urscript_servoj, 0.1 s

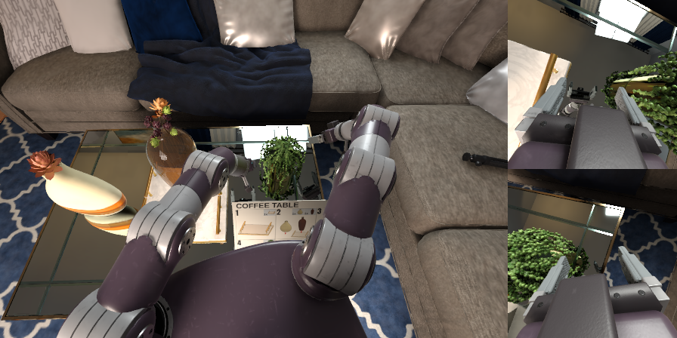R joints 43 77 9 57 -114 -36 71, 563 -494 179, 59 19 -79, 21 -97 -8, 94. L joints -37 86 6 57 93 -12 -65, 561 -138 107, 51 -14 -85, -13 -99 8, 94. Torso joints 579. Base. Camera 9 -24 980, 51 -16 -85, -30 -95 0
servoj([0.7512, 1.3502, 0.1516, 0.9899, -1.9854, -0.6300, 1.2399]) # right
rq_move(1) # right
servoj([-0.6531, 1.5020, 0.1017, 0.9996, 1.6264, -0.2045, -1.1325]) # left
rq_move(1) # left
set_torso([0.579])
set_base([0.000, 0.000, 0.0000])

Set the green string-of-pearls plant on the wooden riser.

servoj([0.7514, 1.4499, 0.1563, 0.9448, -1.9461, -0.5149, 1.3076]) # right
set_base([0.000, 0.000, 0.0002])
